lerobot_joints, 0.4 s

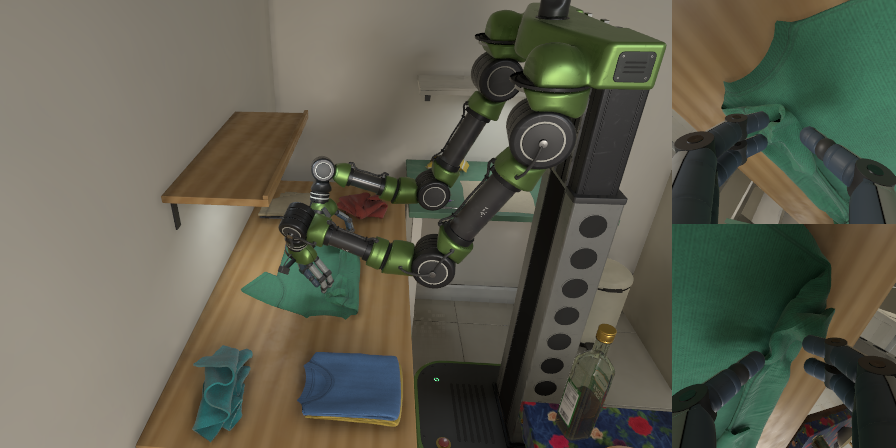R joints -4 17 92 17 -101 166, 506 -151 53, -51 0 -86, -76 -47 45, 34, tips 0 -26 145, 12 25 147, -12 25 146. L joints -8 22 86 24 -96 157, 544 101 59, -42 0 -91, 68 -67 -31, 28, tips 0 23 146, 12 -22 147, -12 -22 147. Torso joints 610. Base. Camera 395 1179 891, 8 -86 -51, -100 -9 -1
{"right_j1.pos": -4.4, "right_j2.pos": 17.2, "right_j3.pos": 91.5, "right_j4.pos": 17.2, "right_j5.pos": -100.6, "right_j6.pos": 165.8, "right_grip.pos": 27, "right_thumb_x.pos": 0.0, "right_thumb_y.pos": -26.3, "right_thumb_z.pos": 145.0, "right_index_x.pos": 11.5, "right_index_y.pos": 25.0, "right_index_z.pos": 146.7, "right_middle_x.pos": -11.5, "right_middle_y.pos": 25.3, "right_middle_z.pos": 146.5, "left_j1.pos": -8.1, "left_j2.pos": 21.8, "left_j3.pos": 85.7, "left_j4.pos": 24.3, "left_j5.pos": -96.0, "left_j6.pos": 157.1, "left_grip.pos": 22, "left_thumb_x.pos": 0.0, "left_thumb_y.pos": 23.2, "left_thumb_z.pos": 145.5, "left_index_x.pos": 11.5, "left_index_y.pos": -21.8, "left_index_z.pos": 146.7, "left_middle_x.pos": -11.5, "left_middle_y.pos": -22.0, "left_middle_z.pos": 146.5, "t1.pos": 610.2, "forward.pos": 0.0, "left.pos": 0.0, "turn_left.pos": 0.0}

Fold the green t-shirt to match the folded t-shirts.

{"right_j1.pos": -3.7, "right_j2.pos": 12.4, "right_j3.pos": 103.6, "right_j4.pos": 18.1, "right_j5.pos": -97.2, "right_j6.pos": 161.1, "right_grip.pos": 28, "right_thumb_x.pos": 0.0, "right_thumb_y.pos": -26.6, "right_thumb_z.pos": 145.0, "right_index_x.pos": 11.5, "right_index_y.pos": 25.5, "right_index_z.pos": 146.7, "right_middle_x.pos": -11.5, "right_middle_y.pos": 25.8, "right_middle_z.pos": 146.4, "left_j1.pos": -8.3, "left_j2.pos": 14.6, "left_j3.pos": 101.0, "left_j4.pos": 24.7, "left_j5.pos": -91.8, "left_j6.pos": 148.9, "left_grip.pos": 22, "left_thumb_x.pos": 0.0, "left_thumb_y.pos": 23.3, "left_thumb_z.pos": 145.5, "left_index_x.pos": 11.5, "left_index_y.pos": -22.3, "left_index_z.pos": 146.7, "left_middle_x.pos": -11.5, "left_middle_y.pos": -22.2, "left_middle_z.pos": 146.4, "t1.pos": 610.2, "forward.pos": 0.1, "left.pos": -0.1, "turn_left.pos": 0.0}
